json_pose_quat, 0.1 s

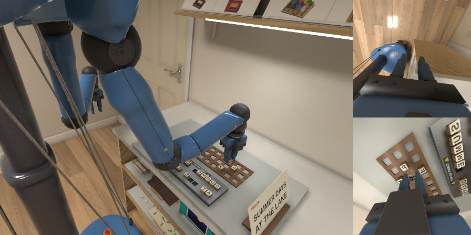R 519 -285 922, 1 0 -100, -94 35 -1, 19. L 249 459 919, 0 0 -100, 100 0 0, 34. Base. Camera -104 -613 1502, 59 63 -51, 75 -66 4
{"right": {"position": [0.519, -0.285, 0.922], "rotation": [0.005, -0.569, 0.822, -0.004], "gripper": 0.019}, "left": {"position": [0.249, 0.459, 0.919], "rotation": [0.002, 0.706, 0.708, -0.001], "gripper": 0.034}, "base": [0.000, 0.000, 0.000]}

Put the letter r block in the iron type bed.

{"right": {"position": [0.470, -0.256, 0.921], "rotation": [0.001, -0.625, 0.781, 0.001], "gripper": 0.000}}
